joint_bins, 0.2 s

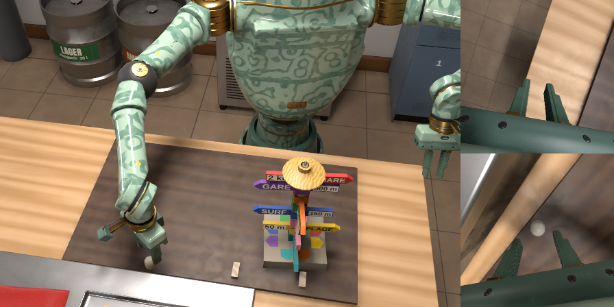R joints 100 42 -111 49 -101 88 -148, 614 -434 855, 0 0 -100, -80 -60 0, 50. L joints 108 65 -107 122 94 -80 76, 492 279 916, 34 -5 -94, -14 -99 0, 24. Torso joints 272. Base. Camera 1270 -294 1890, -67 6 -74, 9 100 -1

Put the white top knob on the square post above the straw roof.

126 127 128 124 129 127 126 115 128 128 128 128 128 128 128 55 128 128 128 128
